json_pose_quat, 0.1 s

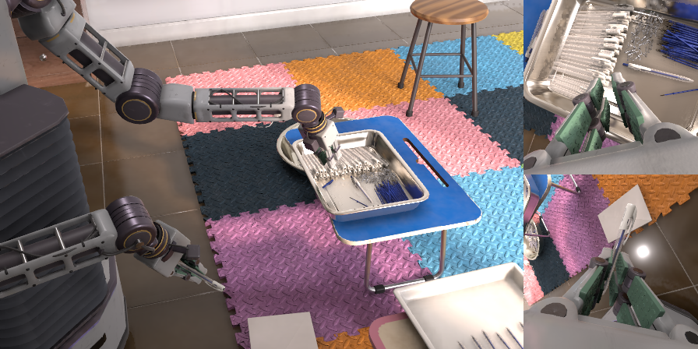R 503 145 416, 6 53 -84, -11 -84 -53, 8. L 525 737 363, 8 46 -88, 98 -18 0, 15. Camera 1121 -551 1252, -45 70 -56, 86 52 -3
{"right": {"position": [0.503, 0.145, 0.416], "rotation": [0.278, -0.959, 0.060, -0.014], "gripper": 0.008}, "left": {"position": [0.525, 0.737, 0.363], "rotation": [0.157, -0.744, -0.622, -0.186], "gripper": 0.015}}

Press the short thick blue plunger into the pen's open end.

{"right": {"gripper": 0.000}, "left": {"position": [0.525, 0.747, 0.337], "rotation": [0.165, -0.732, -0.630, -0.199]}}
